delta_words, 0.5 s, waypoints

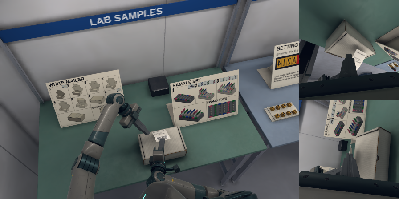R 47 1115 534, 13 40 91, 9 91 -41, 0. L -34 1135 596, 57 77 -28, 44 0 90, 0. Base. Camera 1292, -1 81 58, 100 2 0

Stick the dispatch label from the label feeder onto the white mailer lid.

R down 40 near 10 ccw 1 close 1 L right 6 down 4 away 2 B500500500
